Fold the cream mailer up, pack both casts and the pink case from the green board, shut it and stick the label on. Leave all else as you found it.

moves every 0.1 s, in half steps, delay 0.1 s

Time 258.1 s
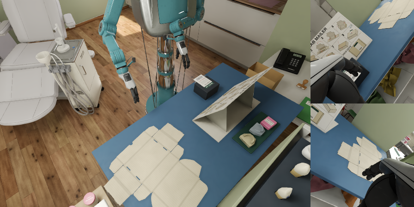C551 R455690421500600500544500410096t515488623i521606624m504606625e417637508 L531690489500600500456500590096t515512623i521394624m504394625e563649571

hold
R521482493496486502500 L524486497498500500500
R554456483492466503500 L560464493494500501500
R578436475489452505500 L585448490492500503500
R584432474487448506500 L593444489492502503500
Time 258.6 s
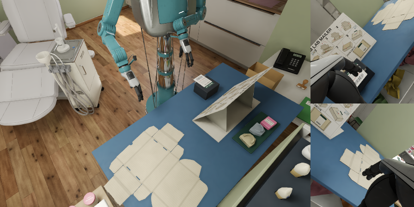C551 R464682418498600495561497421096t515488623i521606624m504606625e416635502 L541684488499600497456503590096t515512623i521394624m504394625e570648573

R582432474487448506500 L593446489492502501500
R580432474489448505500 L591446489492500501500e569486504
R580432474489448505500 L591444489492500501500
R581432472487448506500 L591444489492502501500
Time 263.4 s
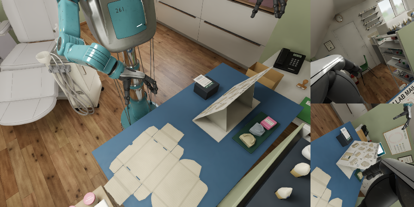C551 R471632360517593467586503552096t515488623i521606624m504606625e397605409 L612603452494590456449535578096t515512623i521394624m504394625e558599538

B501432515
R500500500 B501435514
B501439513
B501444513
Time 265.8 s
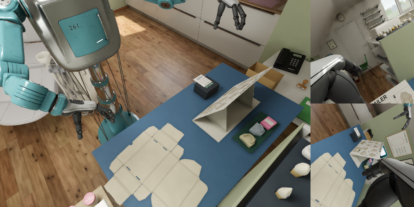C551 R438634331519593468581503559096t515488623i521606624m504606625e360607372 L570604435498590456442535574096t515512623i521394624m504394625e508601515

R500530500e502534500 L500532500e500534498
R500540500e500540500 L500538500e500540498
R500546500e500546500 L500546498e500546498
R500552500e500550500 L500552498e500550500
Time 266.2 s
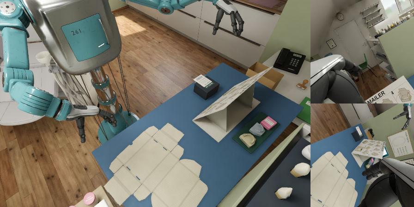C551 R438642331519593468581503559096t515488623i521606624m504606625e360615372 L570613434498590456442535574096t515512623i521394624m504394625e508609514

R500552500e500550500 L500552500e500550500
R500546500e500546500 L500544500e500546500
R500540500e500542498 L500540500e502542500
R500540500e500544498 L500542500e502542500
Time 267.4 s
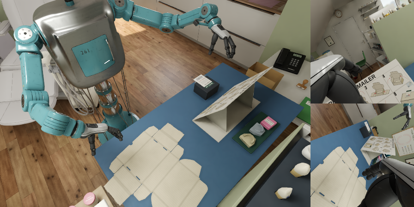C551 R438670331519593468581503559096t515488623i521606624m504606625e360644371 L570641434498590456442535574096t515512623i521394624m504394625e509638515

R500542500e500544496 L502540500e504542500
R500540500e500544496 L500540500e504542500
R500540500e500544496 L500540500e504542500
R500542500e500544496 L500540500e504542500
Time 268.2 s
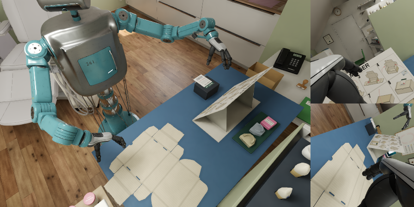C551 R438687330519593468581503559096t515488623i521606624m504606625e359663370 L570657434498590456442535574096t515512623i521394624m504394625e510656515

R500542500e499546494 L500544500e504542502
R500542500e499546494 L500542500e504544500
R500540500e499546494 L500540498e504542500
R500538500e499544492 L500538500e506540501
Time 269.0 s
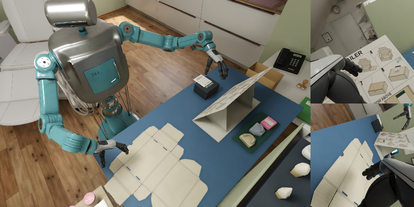C551 R438704330519593468581503559096t515488623i521606624m504606625e358682367 L570674434498590456442535574096t515512623i521394624m504394625e512674516

R500540500e499546492 L500540500e506542501
R500540500e497546492 L500542500e504544502
R500540500e497546492 L500540500e504544504
R500536502e499544490 L500536500e506540503
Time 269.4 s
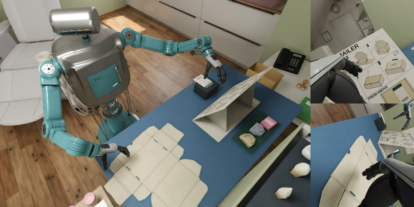C551 R438713330519593468581503559096t515488623i521606624m504606625e358692366 L570683434498590456442535574096t515512623i521394624m504394625e513684516

R500528502e499542488 L500528502e508538501
R500520500e499532490 L498520502e506530501
R498514498e499520492 L498512500e504518502
R498504500
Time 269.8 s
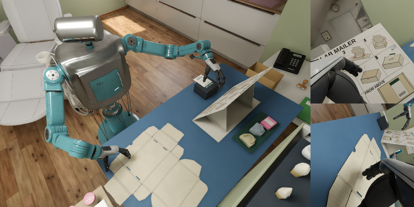C551 R438717330519593468581503559096t515488623i521606624m504606625e357699364 L570687434498590456442535574096t515512623i521394624m504394625e514690517

hold
hold
hold
hold
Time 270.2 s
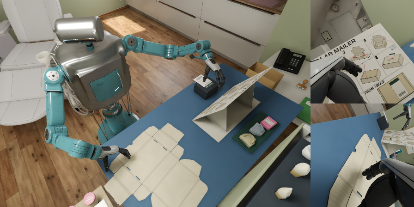C551 R438717331519593468581503559096t515488623i521606624m504606625e357699364 L570687434498590456442535574096t515512623i521394624m504394625e514690517

hold
Li499500500m500504500
Li498500500m500524497
Li496500500m501551480
Li495500500m502555456
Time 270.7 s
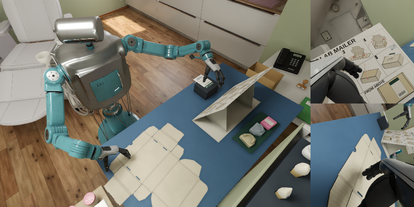C551 R438717331519593468581503559096t515488623i521606624m504606625e357699364 L570687434498590456442535574090t515512623i519394624m505420621e514690517

Lm501535456
Lm501513472
hold
Lm501502495
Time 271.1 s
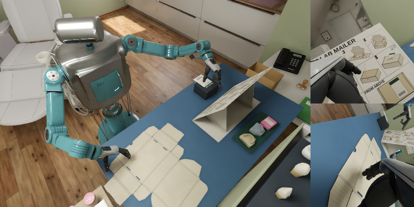C551 R438717331519593468581503559096t515488623i521606624m504606625e357699364 L570688434498590456442535574071t515512623i515396624m506456578e514690517

hold
Ri499500500m500496500 Lm500500497
Ri497500500m500476497
Ri496500500m501449480
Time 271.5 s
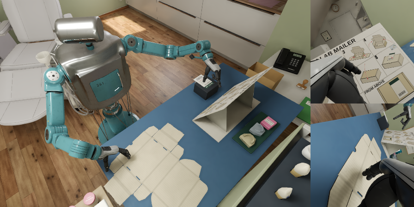C551 R438717331519593468581503559096t515488623i520606624m504599625e357699364 L570688434498590456442535574071t515512623i515396624m506456574e514690517

Ri495500500m502445456
Rm502465456
Rm501487472
hold
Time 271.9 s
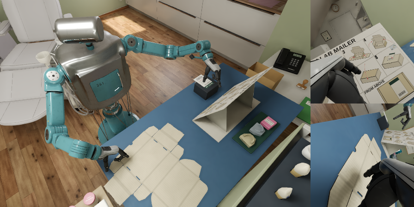C551 R438717331519593468581503559072t515488623i515605624m506545580e357699364 L570688434498590456442535574071t515512623i515396624m506456574e514690517

Rm500498495
hold
Le501492510
Rm500500499 Le505472528
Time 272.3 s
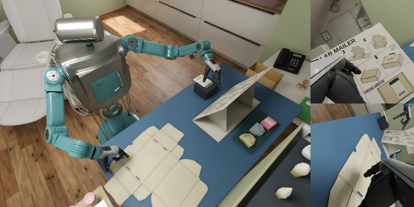C551 R438717331519593468581503559072t515488623i515605624m506543575e357699364 L570688434498590456442535574071t515512623i515396624m506456574e514689517

Le507456541
Le507450541
Le506450536
Le504450532
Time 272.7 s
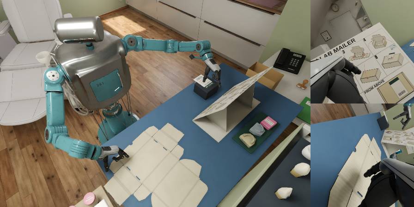C551 R438717331519593468581503559072t515488623i515605624m506543575e357699364 L570688434498590457442534574071t515512623i515396624m506456574e515680525

Le503454526
Le502458520
Le502464514
Le501468510
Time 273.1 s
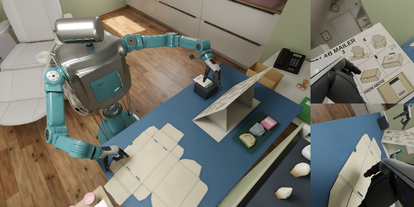C551 R438717331519593468581503559072t515488623i515605624m506543575e357699363 L570688434498590456442535574071t515512623i515396624m506456574e516671530

Le499472510
Le501474506
Le501474506
Le500478504
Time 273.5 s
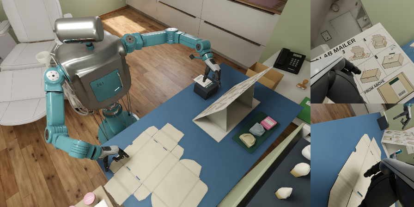C551 R438717331519593468581503559072t515488623i515605624m506543575e357699364 L570688434498590456442535574071t515512623i515396624m506456574e516665531

hold
hold
hold
L500500500
hold
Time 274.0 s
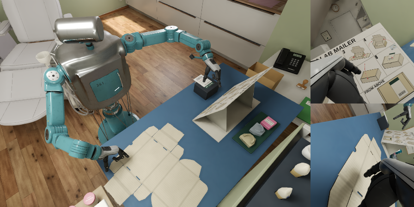C551 R438717331519593468581503559072t515488623i515605624m506543575e357699364 L570688434498590456442535574071t515512623i515396624m506456574e516664531

hold
R536494500t500503501i500491502 L463492480t500497501i500504501
R570490500t500509502i500486502 L425484461t500492501i500510501
R589486502t500511501i500484497 L408478453t500489501i500512500e500488502
R587486502t500512500i500488493 L408478453t500488500e503490494
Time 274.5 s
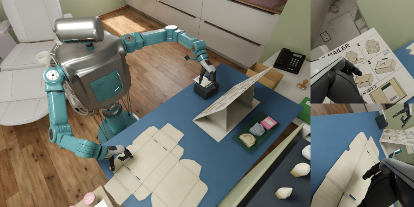C551 R450716331519593469581503559057t515495625i515591625m506543575e368696363 L558685428498590456442535574058t515505624i515407626m506456574e516662532

R587486502t500509498 L408478453t500490498i500508491e506496485
R587488502t500509493i500496493 L408480451t500490492i500505493e509500477
R587486502t500506493i500498496 L408480451t500494493i500504492
R581486500498502500500t500504493 L410478452t500497494i500502496
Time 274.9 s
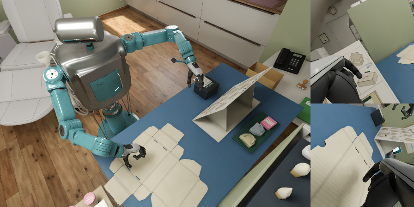C551 R468713331519593469581503559041t516508619i515583616m506543575e385687365 L538680418498590456442535574041t516492619i516415618m506456574e518662528

R550492500t500502497 L410478452t500498498i500501499
R520498500t497502497 L408478453t500495498i500504499m500500499
R502500498t500501498 L406478451t498499497i499500499m501500500
L408480451t500500498m501500500
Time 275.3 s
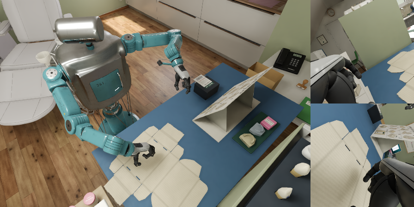C551 R475712331519593468581504559038t514510615i515583616m506543575e391682367 L519676408498590456442535574036t515488615i515418616m506456574e521663515

Rt501500499 L410482452m500500501e508492416
L412486452i500499500
L416496452m499500500
L420508453
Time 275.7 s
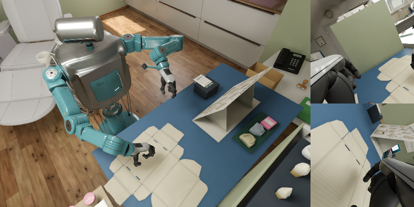C551 R475712331519593468581504558038t515511614i515583616m506543575e391682367 L500673397498590456442535574038t515490614i515417615m506456575e522662497

L426520454
L430530456
L436544455e482518430
L442556456e478524436
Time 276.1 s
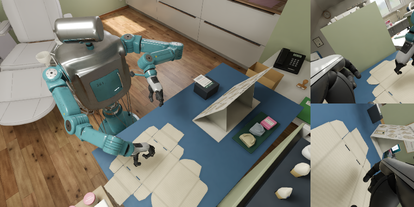C551 R475712331519593468581504558038t515511614i515583616m506543575e391682367 L486679388498590456442535574038t515490614i515417615m506456574e519665481

L449568458e477536444
L451578458e472544449
L453584457e470548453
L455584459e467548458
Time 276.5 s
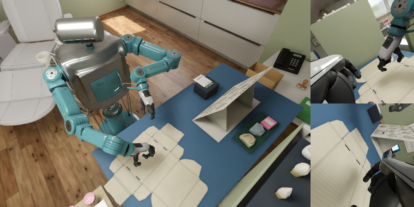C551 R475712331519593468581504558038t515511614i515583616m506543575e391682367 L475695379498590456442535574038t515490614i515417615m506456574e513674469

L455586459e465550460
L457580461e464546464
L473552475
hold
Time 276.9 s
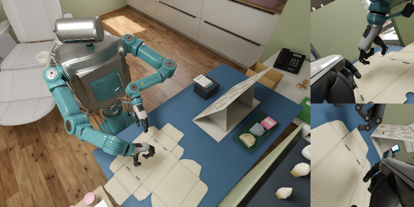C551 R475712331519593468581504558038t515511614i515583616m506543575e391682367 L467710371498590456442534574038t515490614i515417615m506456574e506682462

hold
L500500502500502500500
hold
hold
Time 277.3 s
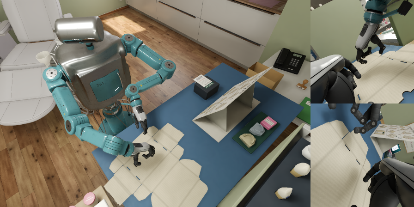C551 R475712331519593468581504558038t515511614i515583616m506543575e391682367 L467710371498590456443535574038t515490614i515417615m506456574e506683462

R500528500
R502554500500502500500
R502562500
R502550500500502500500
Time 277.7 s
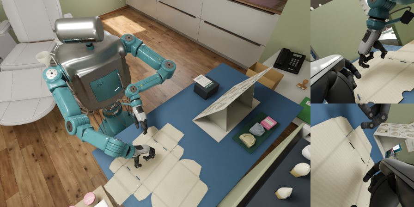C551 R475720331518593468582504558038t515511614i515583615m506543575e391686368 L467710371498590456443535574038t515490614i515417615m506456574e506683462

R500538500
R500528500
R500516500
hold
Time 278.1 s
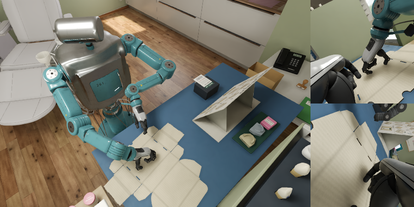C551 R475725331519593468582503557037t515511614i515582615m506543575e391688369 L467710371498590456443535574038t515490614i515417615m506456574e506683462

hold
Ri500502501
R498516498
R498522498i500503501
R498528498
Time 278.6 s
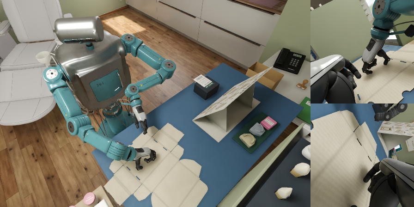C551 R475726331520593468582502558037t515510614i515582614m506543575e390688369 L467710371498590456443535574038t515490614i515417615m506456574e506683462

R498532498
R498534498
R498538498i501504503
R498540498t501500501
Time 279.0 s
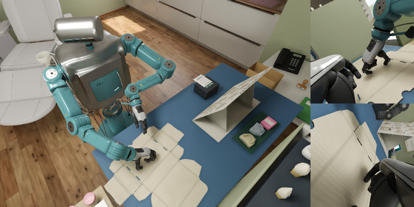C551 R476726331521592468582502557038t514510613i515581614m506543575e390689369 L466710372498590456443535574038t515490614i515417615m506456574e506683462

hold
Ri501505503 L504502496500500500500
hold
Ri502506504
Ri502507504
R498542496t502501502 L504508496
Ri502508504 L509540495
L513572494500502500500
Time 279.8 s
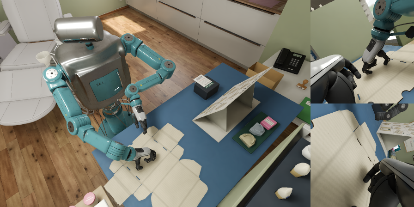C551 R475726331521592468582501557038t515510614i515581615m506543575e390689369 L467713372498590456443535574038t515490614i515417615m506456574e506684463

Rt502501501i502509503 L513572494
Ri502509503 L507550495e497516508
Ri502510503 L504526496e500504502
Rt501501501
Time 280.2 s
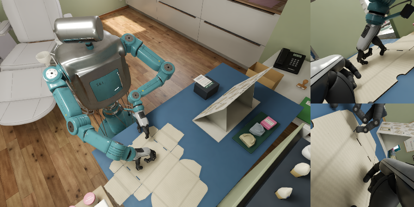C551 R475725331521592468582501558037t515510614i515582615m506543575e390689369 L468723371498590456443536574038t516489614i515417615m506456574e505689465

R498544498
Ri502510503 Lt499501500
Ri502511503
Lt499502500
hold
L509506491
Ri502512503 L514506486
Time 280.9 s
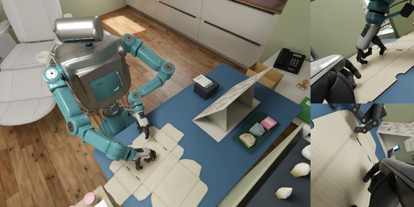C551 R475725331521592468582501557037t515511614i515582615m506543575e390689369 L468723371498590456443535575038t516490614i515417615m506456574e505689465

L520506484
L520506484
L515506488
Ri502512503 L513506490t498499501
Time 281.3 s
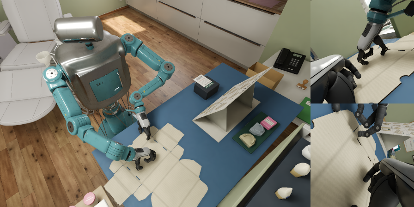C551 R475725331522592468582501557037t515511614i515583615m506543575e390689369 L470723369497590456444535575041t516493614i515417615m506456574e505688465

L511502491
L511494491t497497500
Rt502499501i502513504 L511488491500500500500t497496500
L511480491t497495499
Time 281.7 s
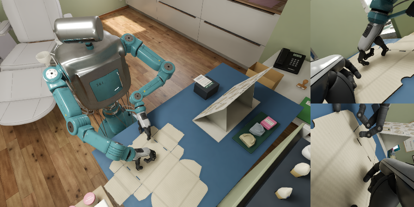C551 R475725331522592468582501557037t515511614i515583615m506543575e390689369 L471722369497590457444534575042t515494615i515417615m506456574e506687465

Ri502513503 L511478491t498494498
R498546500 L513476488t499493498
Rt501498500 L511480489t500498499
L511484491t501501500
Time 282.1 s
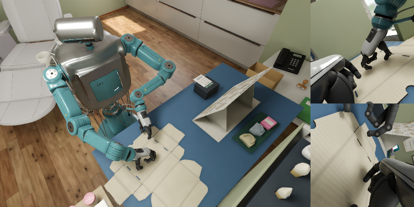C551 R475725331522592468582500557036t515512614i515583616m506543575e390689369 L472716368497590456443535575036t513488614i515417615m506456574e507685464

Rt501497500 L507492493t502502500
hold
L504502496
hold
Rt501497501
Ri502513502
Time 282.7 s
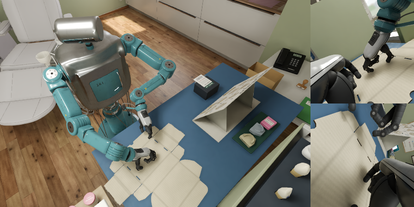C551 R475725331522592468582500557037t515512614i515583615m506543575e390689369 L473715367497590456444535575038t515490614i515417615m506456574e507684464

Ri503513502 L504504496
L507508493
Rt501496501i503513502
Rt501496500
L504504496
Ri503513502
L502504498
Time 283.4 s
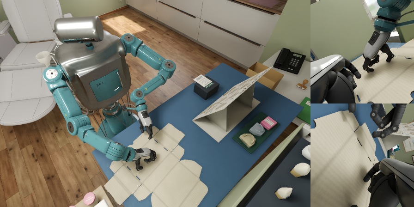C551 R476726331522592468582500557038t515510613i515584615m506543575e390689369 L473715367497590456444535575038t515490614i515417615m506456574e507684464

L491508509e500500502
L477516523e498506504
L477528523e496516504
L486538514e495522505
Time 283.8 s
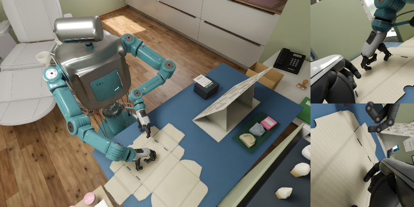C551 R475726331522592468582500557038t515511613i515584614m506543575e390689369 L469718371497590456444535575038t515490614i515417615m506456574e506686465

Rt501498500 L496538502e495518505
L500530498
L504520498
Rt501499500
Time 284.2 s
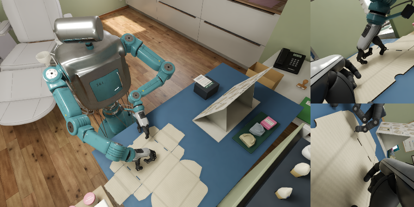C551 R475726331522592468582500557038t515510613i515584614m506543575e390689369 L468723371497590456444535575038t515489614i515417615m506456574e505689465

Ri504512503
Lt499501501
Ri504512504
hold
Lt499502501
Ri504512504 L509506493
L515506488
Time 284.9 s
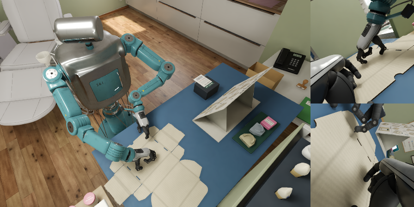C551 R475726331523592468582499557039t515510613i515584615m506543575e390689369 L468723371497590456444535575038t516489614i515417615m506456574e505689465

L518508486500502498500
Ri504511503 L518508484
L520508484t498501500
L520508485500502500500
